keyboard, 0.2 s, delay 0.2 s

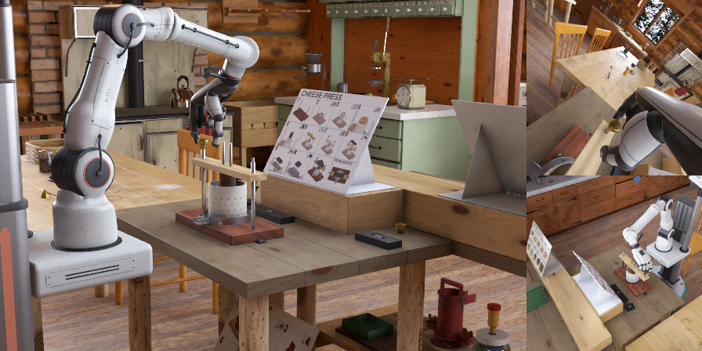R -166 320 2284, 0 100 0, -66 0 75, 40, tips 22 27 177, 20 116 179, 9 62 105, -14 57 94, -30 55 85. Base. Camera 567, 0 18 98, 100 0 0

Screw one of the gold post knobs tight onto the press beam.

> a15 r9 s7 q1 x3 index 4 -8 1
